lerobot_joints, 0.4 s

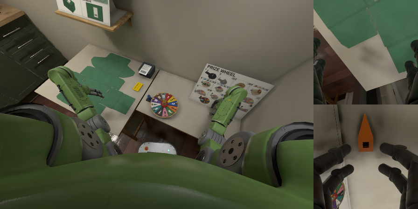R joints 32 -6 39 69 134 128 -58, 429 -412 42, 0 0 -100, -94 34 0, 41, tips 18 -28 146, 18 28 146, -18 28 146, -18 -28 146. L joints 42 -12 69 52 125 141 -147, 399 485 146, 0 0 -100, 64 -77 0, 126, tips 18 74 147, 18 -74 147, -18 -74 147, -18 74 147. Torso joints 727. Base. Camera 94 5 792, 43 3 -90, 8 -100 0
{"right_j1.pos": 31.8, "right_j2.pos": -6.2, "right_j3.pos": 38.9, "right_j4.pos": 69.4, "right_j5.pos": 134.3, "right_j6.pos": 128.1, "right_j7.pos": -57.6, "right_grip.pos": 32, "right_thumb_x.pos": 18.2, "right_thumb_y.pos": -28.3, "right_thumb_z.pos": 146.2, "right_index_x.pos": 18.4, "right_index_y.pos": 28.4, "right_index_z.pos": 146.2, "right_middle_x.pos": -18.4, "right_middle_y.pos": 28.1, "right_middle_z.pos": 146.4, "right_ring_x.pos": -18.4, "right_ring_y.pos": -27.9, "right_ring_z.pos": 146.2, "left_j1.pos": 42.2, "left_j2.pos": -11.5, "left_j3.pos": 69.3, "left_j4.pos": 51.9, "left_j5.pos": 125.1, "left_j6.pos": 141.4, "left_j7.pos": -147.2, "left_grip.pos": 100, "left_thumb_x.pos": 18.4, "left_thumb_y.pos": 74.0, "left_thumb_z.pos": 146.6, "left_index_x.pos": 18.4, "left_index_y.pos": -74.1, "left_index_z.pos": 146.5, "left_middle_x.pos": -18.4, "left_middle_y.pos": -74.1, "left_middle_z.pos": 146.5, "left_ring_x.pos": -18.4, "left_ring_y.pos": 74.1, "left_ring_z.pos": 146.5, "t1.pos": 727.2, "forward.pos": 0.0, "left.pos": 0.0, "turn_left.pos": 0.0}

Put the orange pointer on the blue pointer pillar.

{"right_j1.pos": 31.6, "right_j2.pos": -5.8, "right_j3.pos": 36.8, "right_j4.pos": 69.6, "right_j5.pos": 136.3, "right_j6.pos": 124.9, "right_j7.pos": -55.5, "right_grip.pos": 30, "right_thumb_x.pos": 18.2, "right_thumb_y.pos": -26.8, "right_thumb_z.pos": 146.2, "right_index_x.pos": 18.4, "right_index_y.pos": 26.4, "right_index_z.pos": 146.2, "right_middle_x.pos": -18.4, "right_middle_y.pos": 26.1, "right_middle_z.pos": 146.4, "right_ring_x.pos": -18.4, "right_ring_y.pos": -25.9, "right_ring_z.pos": 146.2, "left_j1.pos": 42.2, "left_j2.pos": -11.5, "left_j3.pos": 69.3, "left_j4.pos": 51.9, "left_j5.pos": 125.1, "left_j6.pos": 141.4, "left_j7.pos": -147.2, "left_grip.pos": 100, "left_thumb_x.pos": 18.4, "left_thumb_y.pos": 74.0, "left_thumb_z.pos": 146.6, "left_index_x.pos": 18.4, "left_index_y.pos": -74.1, "left_index_z.pos": 146.5, "left_middle_x.pos": -18.4, "left_middle_y.pos": -74.1, "left_middle_z.pos": 146.5, "left_ring_x.pos": -18.4, "left_ring_y.pos": 74.1, "left_ring_z.pos": 146.5, "t1.pos": 727.2, "forward.pos": 0.0, "left.pos": 0.1, "turn_left.pos": 0.0}
